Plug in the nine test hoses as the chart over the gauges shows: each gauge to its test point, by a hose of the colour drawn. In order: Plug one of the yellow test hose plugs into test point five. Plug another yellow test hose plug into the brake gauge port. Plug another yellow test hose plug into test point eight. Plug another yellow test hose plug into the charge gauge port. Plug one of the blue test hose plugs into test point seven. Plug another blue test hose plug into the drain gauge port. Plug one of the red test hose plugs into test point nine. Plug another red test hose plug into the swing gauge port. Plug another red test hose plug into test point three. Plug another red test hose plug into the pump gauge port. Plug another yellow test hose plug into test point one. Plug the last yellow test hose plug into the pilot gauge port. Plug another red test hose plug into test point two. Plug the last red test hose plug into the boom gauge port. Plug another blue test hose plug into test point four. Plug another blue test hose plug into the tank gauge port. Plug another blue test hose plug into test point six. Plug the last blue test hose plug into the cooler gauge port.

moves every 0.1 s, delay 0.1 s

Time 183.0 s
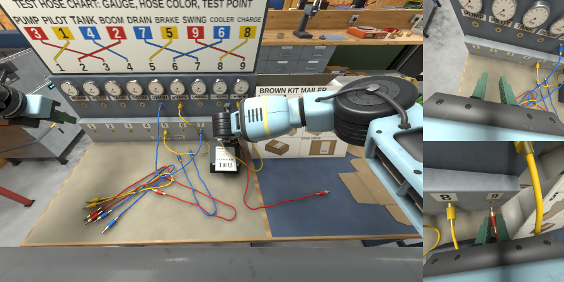C547 R527611370536574557590456501014e568536306 L388568343500582557600500499026e353535244 E500547

R501502505
R502503510
R501503511
R500501511
R499499512
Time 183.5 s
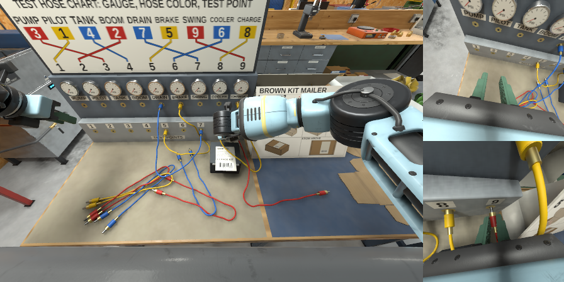C547 R528612373536574557590456501014e567537306 L388568343500582557600500499026e353535244 E500547

R500499514
R500499515
R500498517
hold
hold
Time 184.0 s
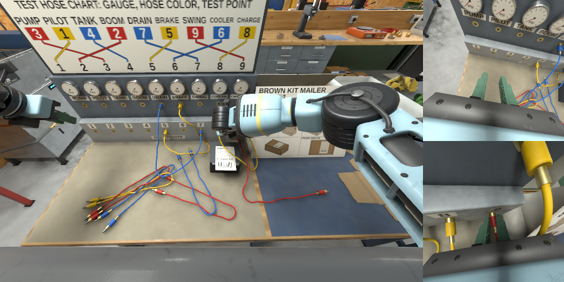C547 R527612377536575555590456501014e564539307 L388568343500582557600500499026e353535245 E500547

R501499508
R501499505
R501499503
R501500502
hold
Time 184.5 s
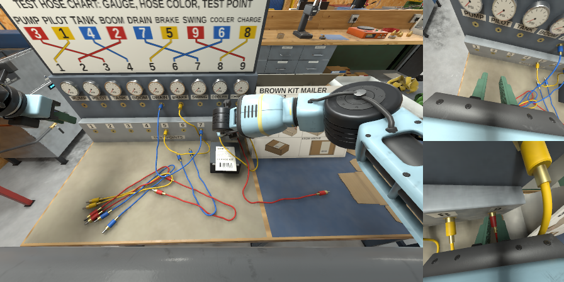C547 R528612376536575556590456501014e565538307 L388568343501582557600500499026e353535244 E500547

hold
R501499500
R501499498
R501500499500500500500
R500500500499501500513
